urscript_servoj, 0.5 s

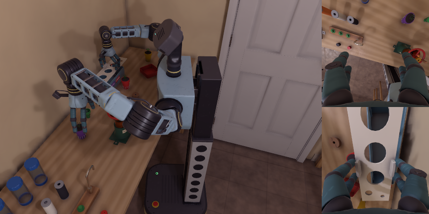R joints 117 77 -109 100 -83 96 -141, 442 -412 1008, -1 0 -100, 95 -30 -1, 83, tips 19 -50 131, 19 50 132, -19 50 132, -19 -50 132. L joints -18 134 44 101 -45 98 -52, 402 252 1195, 0 0 -100, 0 -100 0, 112, tips 19 66 131, 19 -66 131, -19 -66 131, -19 66 131. Torso joints 679. Base. Camera 85 948 1890, 2 -74 -67, -100 -3 1
servoj([2.0350, 1.3510, -1.9108, 1.7409, -1.4499, 1.6719, -2.4531]) # right
rq_move(65) # right
set_thumb([0.019, -0.050, 0.131]) # right
set_index([0.019, 0.050, 0.132]) # right
set_middle([-0.019, 0.050, 0.132]) # right
set_ring([-0.019, -0.050, 0.132]) # right
servoj([-0.3084, 2.3393, 0.7689, 1.7550, -0.7896, 1.7029, -0.9112]) # left
rq_move(0) # left
set_thumb([0.019, 0.066, 0.131]) # left
set_index([0.019, -0.066, 0.131]) # left
set_middle([-0.019, -0.066, 0.131]) # left
set_ring([-0.019, 0.066, 0.131]) # left
set_torso([0.679])
set_base([0.000, 0.000, 0.0000])

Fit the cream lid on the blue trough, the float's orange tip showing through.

servoj([1.9802, 1.2431, -1.9088, 1.6043, -1.4409, 1.6136, -2.4986]) # right
rq_move(99) # right
set_thumb([0.019, -0.038, 0.132]) # right
set_index([0.019, 0.031, 0.132]) # right
set_middle([-0.019, 0.030, 0.132]) # right
set_ring([-0.019, -0.031, 0.132]) # right
servoj([-0.3053, 2.3367, 0.7689, 1.7581, -0.7890, 1.7042, -0.9097]) # left
set_base([0.000, 0.000, -0.0001])
